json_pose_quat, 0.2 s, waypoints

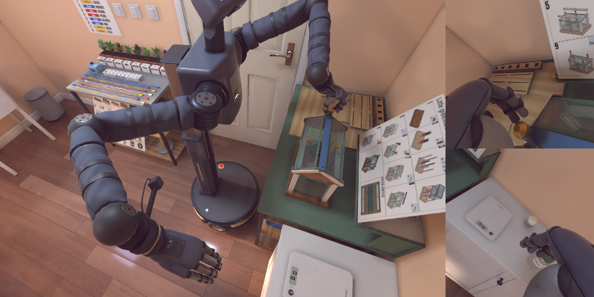R 160 -621 358, 0 0 -100, 100 0 0, 96, tips 15 -12 123, 21 106 124, 4 106 125, -13 107 122, -28 104 102. L 513 50 284, 5 0 -100, -82 -57 -4, 32, tips 15 -23 124, 24 -70 125, 7 -70 125, -10 -40 66, -22 -40 59. Base. Camera 299 -697 913, -22 57 -79, 96 27 -8
{"right": {"position": [0.160, -0.621, 0.358], "rotation": [0.000, -0.706, -0.708, 0.001], "gripper": 0.096, "thumb": [0.015, -0.012, 0.123], "index": [0.021, 0.106, 0.124], "middle": [0.004, 0.106, 0.125], "ring": [-0.013, 0.107, 0.122], "little": [-0.028, 0.104, 0.102]}, "left": {"position": [0.513, 0.050, 0.284], "rotation": [0.012, -0.886, 0.462, -0.022], "gripper": 0.032, "thumb": [0.015, -0.023, 0.124], "index": [0.024, -0.070, 0.125], "middle": [0.007, -0.070, 0.125], "ring": [-0.010, -0.040, 0.066], "little": [-0.022, -0.040, 0.059]}, "base": [0.000, 0.000, 0.000]}

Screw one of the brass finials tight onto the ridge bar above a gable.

{"right": {"position": [0.161, -0.620, 0.358]}, "left": {"rotation": [0.016, -0.967, 0.255, -0.014], "gripper": 0.024, "thumb": [0.015, -0.030, 0.124], "index": [0.024, -0.064, 0.125], "middle": [0.007, -0.064, 0.125]}}
